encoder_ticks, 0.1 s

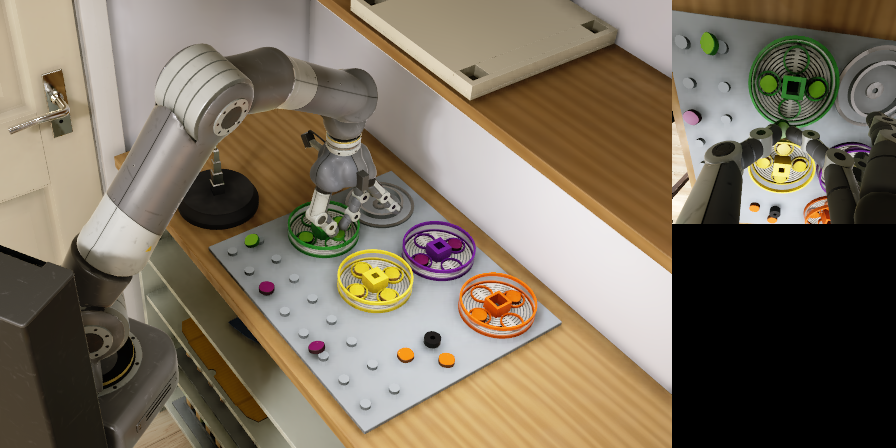R joints 50 26 34 104 -35 65 2, 543 -195 82, -1 0 -100, 89 -46 -1, 4, tips 0 -15 176, 30 111 167, 0 12 178, -30 112 167. Torso joints 693. Base. Camera -702 -698 1283, 69 28 -67, 41 -91 4
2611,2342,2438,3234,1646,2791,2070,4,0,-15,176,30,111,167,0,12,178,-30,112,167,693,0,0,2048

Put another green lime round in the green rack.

2586,2364,2433,3219,1638,2781,2096,0,0,-13,175,30,111,167,0,9,177,-30,117,163,693,0,0,2048
